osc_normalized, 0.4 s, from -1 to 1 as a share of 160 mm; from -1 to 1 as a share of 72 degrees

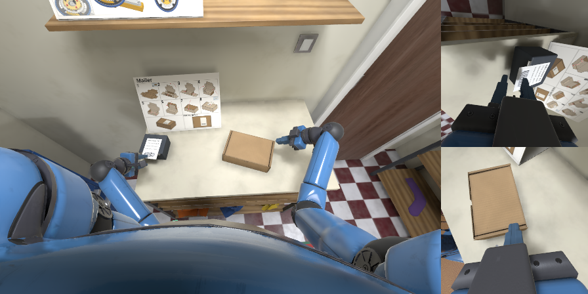R 565 -202 133, 21 62 -76, 97 -23 8, 0. L 394 421 93, 58 -10 -81, 82 5 57, 30. Base. Head 8 60. Camera 104 22 825, 49 6 -87, 14 -99 1

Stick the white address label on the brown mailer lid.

[0.000, 0.000, 0.000, 0.000, 0.000, 0.000, 1.00, 0.142, -0.033, -0.034, 0.000, 0.000, 0.000, 0.36, 0.000, 0.000, 0.000, 0.000, 0.000]
